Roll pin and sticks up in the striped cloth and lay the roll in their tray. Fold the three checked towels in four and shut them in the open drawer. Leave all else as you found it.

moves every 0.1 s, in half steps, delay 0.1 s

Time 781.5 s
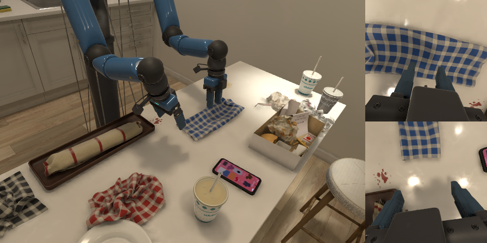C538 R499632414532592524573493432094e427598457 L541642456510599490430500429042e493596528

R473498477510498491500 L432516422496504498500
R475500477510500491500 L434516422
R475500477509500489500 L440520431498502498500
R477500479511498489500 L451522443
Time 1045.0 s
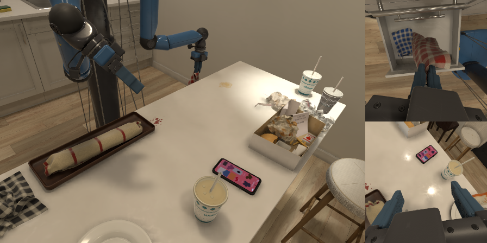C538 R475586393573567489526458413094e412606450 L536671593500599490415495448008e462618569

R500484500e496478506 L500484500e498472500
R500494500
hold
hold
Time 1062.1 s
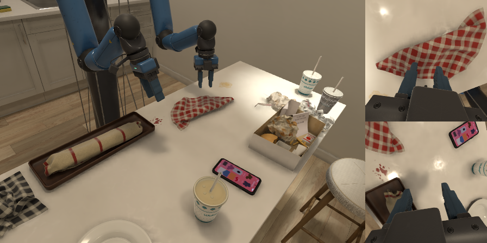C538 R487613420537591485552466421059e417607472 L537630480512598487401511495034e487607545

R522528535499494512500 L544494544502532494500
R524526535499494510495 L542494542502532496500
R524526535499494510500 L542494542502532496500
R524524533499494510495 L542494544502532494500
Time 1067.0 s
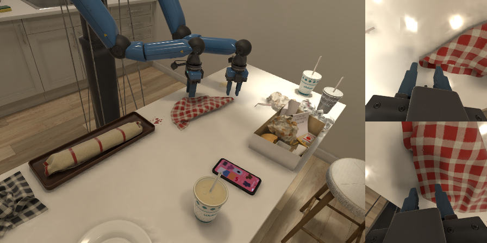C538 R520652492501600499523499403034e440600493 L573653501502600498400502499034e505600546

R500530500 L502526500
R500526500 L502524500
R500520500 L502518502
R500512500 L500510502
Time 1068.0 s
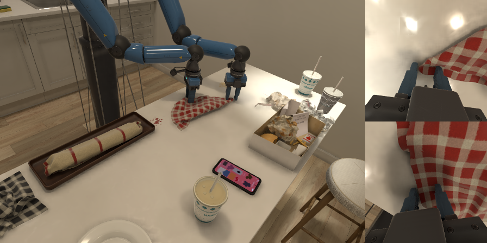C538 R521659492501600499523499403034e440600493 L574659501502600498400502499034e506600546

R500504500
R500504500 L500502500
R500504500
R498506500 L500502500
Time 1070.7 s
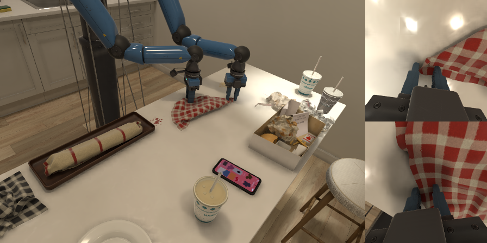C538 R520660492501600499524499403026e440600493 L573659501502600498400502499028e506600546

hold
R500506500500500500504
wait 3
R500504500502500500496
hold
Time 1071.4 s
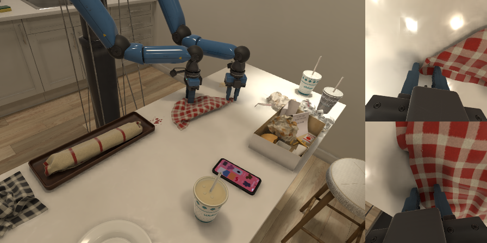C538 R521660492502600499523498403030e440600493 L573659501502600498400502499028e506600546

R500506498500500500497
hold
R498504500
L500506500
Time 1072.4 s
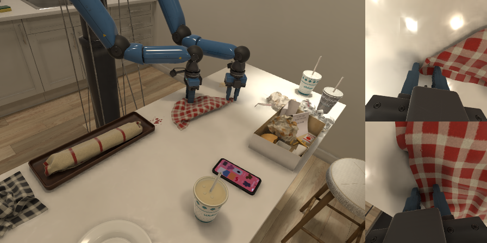C538 R521660492501600499523498403028e440600492 L573659501502600498400502499028e506600546

hold
R500506500500500500500
L502504500502500500497
R498506500500500500497
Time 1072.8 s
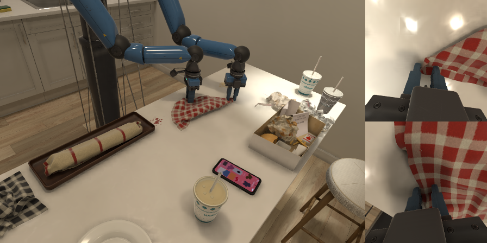C538 R521660492501600499523498403023e440600493 L573659501502600498400502499020e506600546

L502504500500500500500
R498508502
R498508502502500502495 L500506500500500500495
hold
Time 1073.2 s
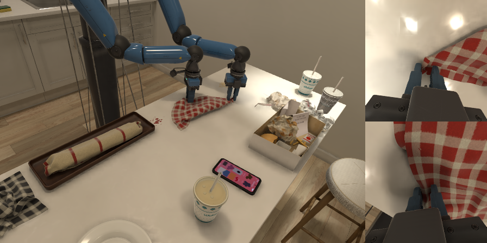C538 R521660492502600499523498403015e440600493 L573659501501600498400501499015e506600546

R498506500502500500495 L500504500500500500495
hold
R498508500500500502497 L500506502500500500497
hold
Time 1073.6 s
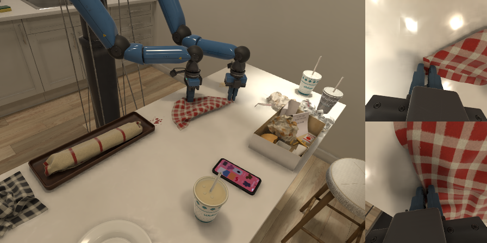C538 R521660492501600499523498403006e440600492 L574659501502600497400502499008e506600546

L500506502502500500497
R498506500
R498506500502500500497 L500506500500500502497
hold
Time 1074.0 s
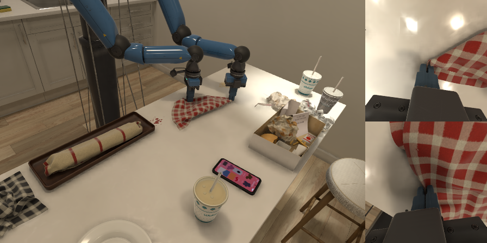C538 R521660492502600499523499403003e440600492 L574659501502600497400502499002e506600546

R500508500
L500504500502500500505
hold
R498506500500500500505
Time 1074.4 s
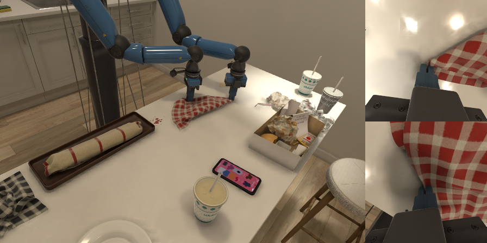C538 R521660492502600499523499403003e440600492 L574659501502600498400502499002e506600546

hold
hold
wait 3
R500494498500498500500 L500492500500502500500
R500480494498496500500 L500478500498504498500
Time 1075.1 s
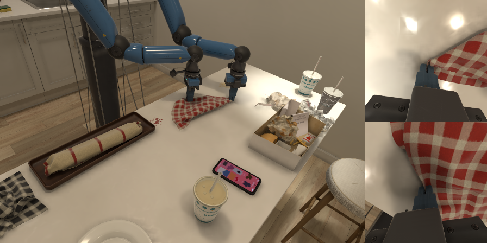C538 R520659492502600499524499403003e440600492 L574659501502600498400502499002e506600546

R501460488498494498500 L500462498498508496500
R499448484496494496500 L500450498498510496500
R501446480494492494500 L500446498496512494500
R503448478494488494500 L500448498494516492500
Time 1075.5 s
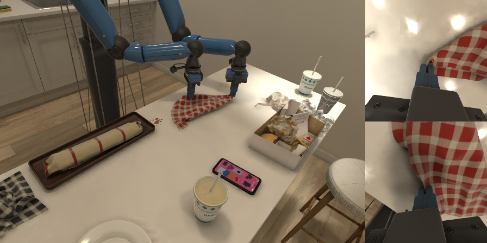C538 R521650489504600496528495404003e439601492 L574650501504600496400505505002e505601547

R504450472494486492500 L502452496494516492500
R506454466494488492500 L504454494494516492500
R506456462492488492500 L504454492493518490500
R506456460491486490500 L502456492493518490500
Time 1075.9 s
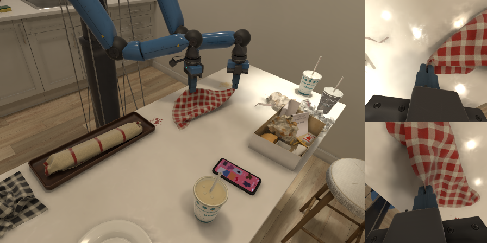C538 R522640482510599492536489408003e438601490 L574639500510599490402512517002e503602548

R506456458491486490500 L502456492493518490500
R508456458493488490500 L502456492493518490500
R510456457493488490500 L501456490493518490500
R510456459492486492500 L503456490493518490500
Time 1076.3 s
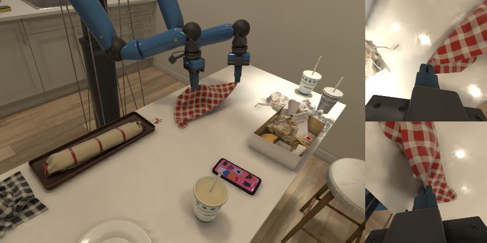C538 R524630473519598489544481412003e438601487 L575630498516597483407520530002e503602548

R512454461492486492500 L503454490493518490500
R512452463491488490500 L504452492493516490500
R512452463489490489500 L504452492493514488500
R512452465487490489500 L501452490491512484500
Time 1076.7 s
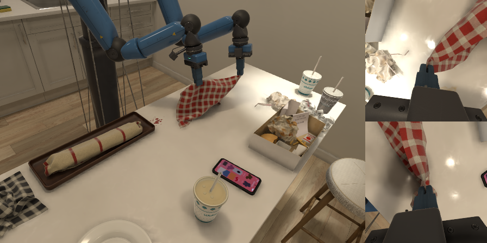C538 R526620464527595485551472419003e440600485 L576619496520595476413529540002e504601548

R514452465485490489500 L501452490491512484500
R514450465485490487500 L501450490493512484500
R514450465485490487500 L503450490493512482500
R516450467485490489500 L503450490491512482500
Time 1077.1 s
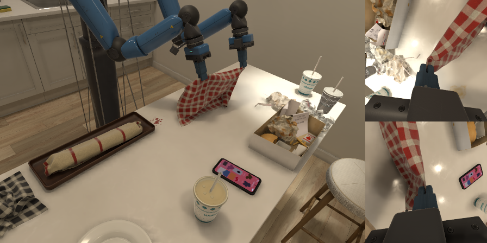C538 R529609456537590477554459426003e442599483 L576608494529590468422542546002e504602548

R516450467485490489500 L503450490491512484500
R516450467487490489500 L503448488491512484500
R516448469487490487500 L503448488491512484500
R516448471485490487500 L501450490491510484500
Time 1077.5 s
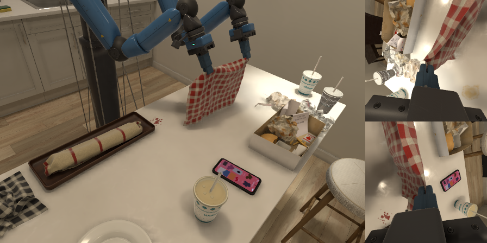C538 R533598449547584472556447436003e444597480 L577597491537584459432554550002e505601547

R513460477487492491500 L502460492493508486500
R509470483492494492500 L502472494495506490500
R506484492 L500484496498504494500
hold
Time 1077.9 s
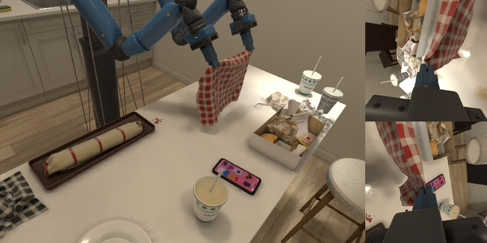C538 R536590444554578468555439443003e445596479 L577589489541578454440562551002e506600547

R500500500
hold
hold
hold
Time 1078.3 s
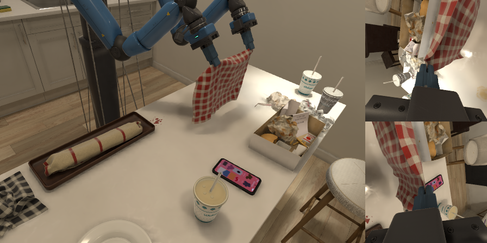C538 R536590444554578468555439443003e445595479 L577589489542578453441562551002e506600547

hold
hold
hold
hold
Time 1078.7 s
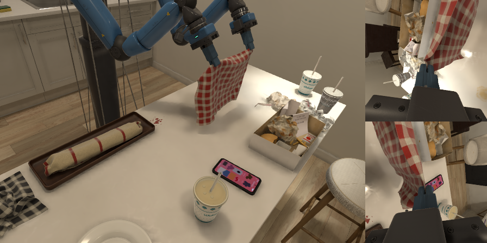C538 R536590444554578468555439443003e445596479 L577589489542578453440562551002e506600547

hold
hold
hold
hold
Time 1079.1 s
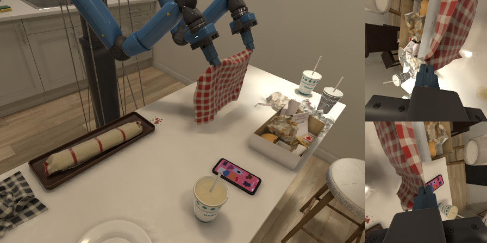C538 R536590444554578468555439443003e445596479 L577589489542578453440562551002e506600547

hold
hold
hold
hold
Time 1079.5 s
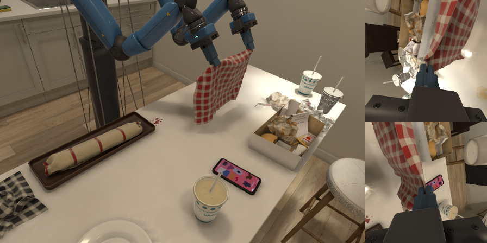C538 R536590444554578468555439443003e445596479 L577589489542578453440562551002e506600547

hold
hold
hold
hold
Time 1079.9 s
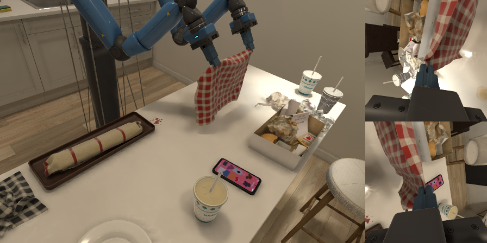C538 R536590444554578468555439443003e445596479 L577589489542578453440562551002e506600547

hold
hold
hold
hold
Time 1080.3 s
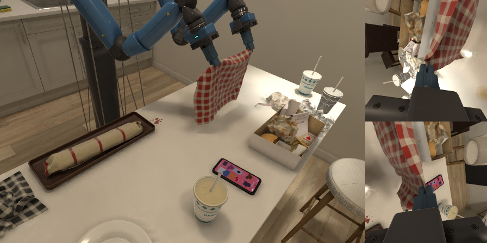C538 R536590444554578468555439443003e445596479 L577589489542578453440562551002e506600547

hold
hold
hold
hold
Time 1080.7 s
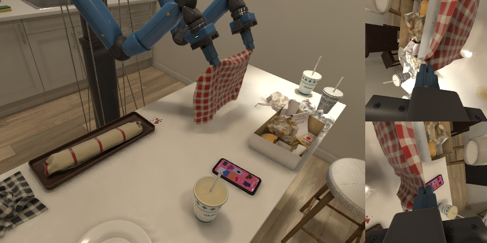C538 R536590444554578468555439443003e445596479 L577589489542578453440562551002e506600547

hold
hold
hold
hold
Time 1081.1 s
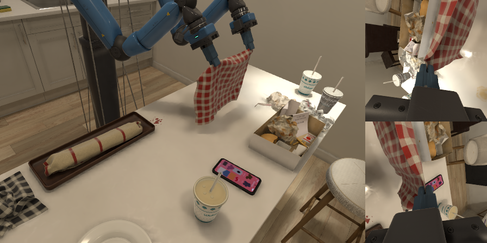C538 R536590444554578468555439443003e445596479 L577589489542578453440562551002e506600547

hold
R511502489498498504500 L511504489502500500500
R525508479495494510500 L525508477504500502500
R534514470491492515500 L536514466506500502500
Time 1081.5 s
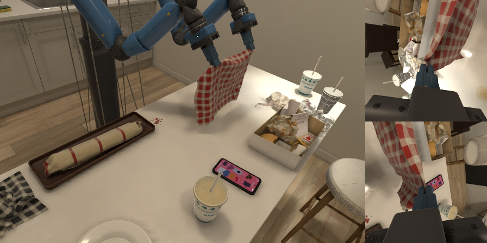C538 R537590443552579468557440444003e448593478 L579590488541579454440561552002e508599545

R538518466489492519500 L540520462508500502500
R532520470487490519500 L534520468510500501500
R523520479487488519500 L525520479510500501500
R508520492493492516500 L510522491508500502500
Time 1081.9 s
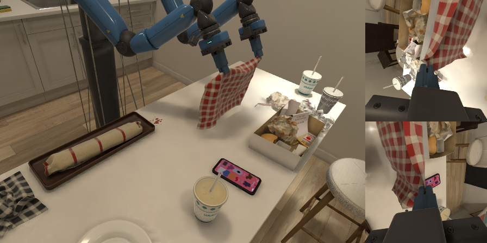C538 R545595436543583465569444454003e455587475 L587594480540582460439557556002e512594540

R494520502499496512500 L496524502508500504500
R485524513503498510500 L487526513508500506500
R479528519505498510500 L479528519506500508500
R475530523506498508500 L475530523506500508500
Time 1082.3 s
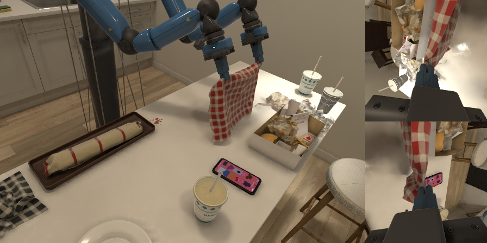C538 R544600437536586465576451457003e454588476 L586600481537586465437551559002e511596540

R471532526508500508500 L473530525508500508500
R471530526508500508500 L471530528508500508500
R471530528509500510500 L471530528508500508500
R470530530509500510500 L470530530509500510500
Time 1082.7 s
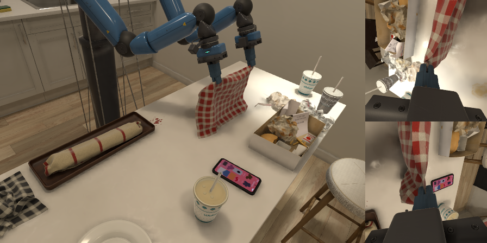C538 R539606442532590470578457455003e451591477 L581606486532589469435545561002e508598543

R468528532506500508500 L468530530507500510500
R466530532506500508500 L466530532506500508500
R464530532509500510500 L466530534508500508500
R464528532508500508500 L466530534508500508500
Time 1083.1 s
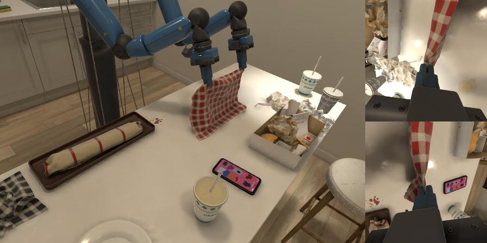C538 R531614449526594476581465452003e446595480 L573614494526593475432536564002e502603547

R466530532508500508500 L466530532508500508500
R468532532506500508500 L466530532506500508500
R468530532506500508500 L468532530506500508500
R468530532506500508500 L468532530506500508500
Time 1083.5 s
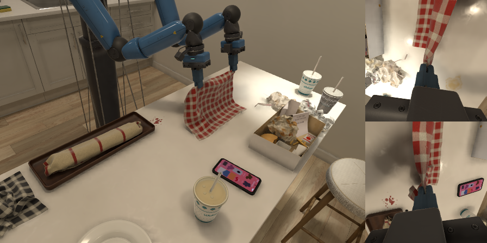C538 R523620456520596481583473451003e440599483 L565620501521596480430529565002e496606552

R468530530506500508500 L468530530506500508500
R468532530506500508500 L468532532506500508500
R468532530506500506500 L470532530506500506500
R470532530506500506500 L469532528506500506500
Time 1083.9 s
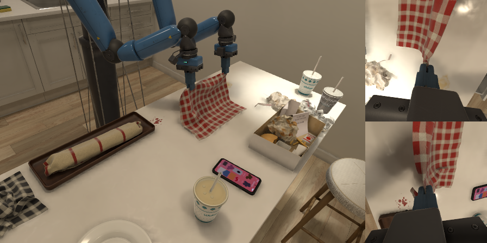C538 R516627463515598485584480449003e434603485 L558628508516598484429522567002e490609556

R470532530506500506500 L469532528506500508500
R470534530506500508500 L470534530506500508500
R470536530506500508500 L470536530506500506500
R469536528506500506500 L469536528506500506500
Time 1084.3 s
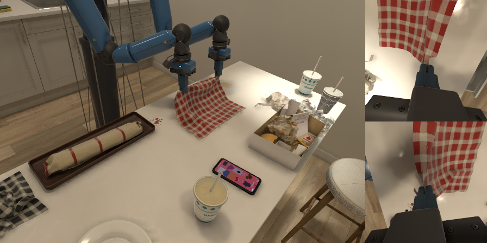C538 R509635470510599490585486449003e429606487 L552635514511599489428515567002e484611561

R469536528506500506500 L469538528506500506500
R469538528506500506500 L469538528506500506500
R471538528504500506500 L471536526504500506500
R475536525504500506500 L475536523504500506500
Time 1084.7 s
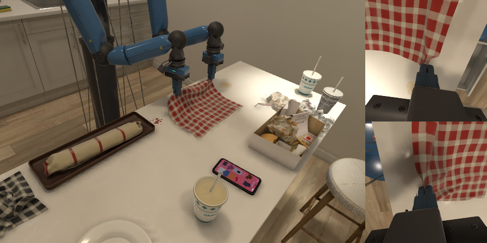C538 R503643476506600494585492448003e422608489 L545644520506600493427509568002e477612565

R477534521506500504500 L477536523504500504500
R479532519504500504500 L479532521504500504500
R481530519502500504500 L479530519
R481528517502500502500 L483530517502500502500
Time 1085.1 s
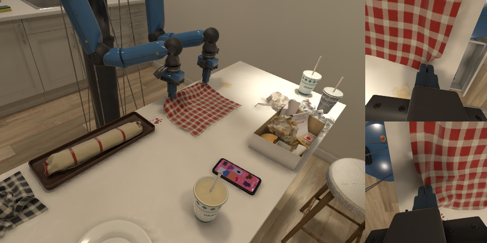C538 R498651481503600497585496448003e418609490 L540651525503600496427505568002e472613568

R483526515502500502500 L485528515502500502500
R487522513502500502500 L487520511502500502500
R492516508502500502500 L490514507502500502500
L496508502
